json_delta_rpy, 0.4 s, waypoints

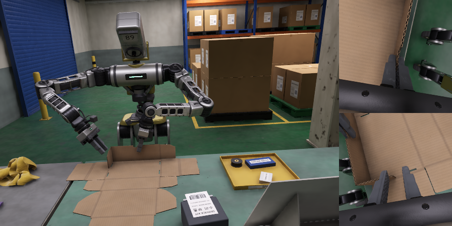R 459 -131 110, 9 60 -80, 99 -13 1, 25. L 375 19 64, 0 -31 -95, -100 0 0, 3. Base. Camera 1467 186 587, -95 -1 -30, 1 100 -5

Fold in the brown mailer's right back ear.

{"right": {"position": {"x": 70.4, "y": -81.9, "z": -11.9}, "rotation": {"roll": 1.4, "pitch": -2.0, "yaw": -17.7}, "grip": 0.00}, "left": {"position": {"x": 0.1, "y": 3.2, "z": 7.0}, "rotation": {"roll": -4.1, "pitch": 0.2, "yaw": -0.1}, "grip": 0.01}}
